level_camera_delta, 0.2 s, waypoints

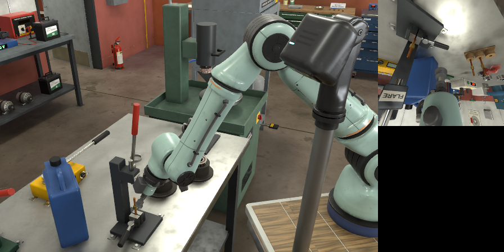R -146 652 755, -47 88 -4, 37 15 -92, 40. Camera 1627, 0 47 88, 100 0 0

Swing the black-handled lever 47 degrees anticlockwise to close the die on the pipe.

R488522492501500500500
